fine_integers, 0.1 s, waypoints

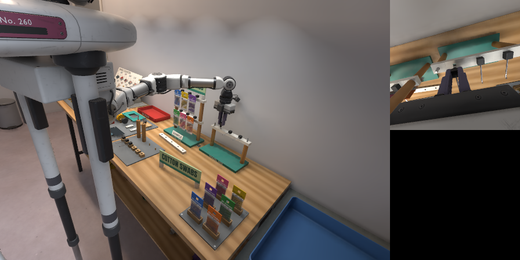R 789 -290 973, -1 0 -100, -31 -95 1, 15. Base. Camera -168 -572 1404, 81 37 -45, 46 -88 10
78864,-28981,97303,30991,-4919,-211,1469,0,0,0

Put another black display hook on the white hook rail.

79338,-29222,97205,31072,-4938,-252,0,1,-9,-2
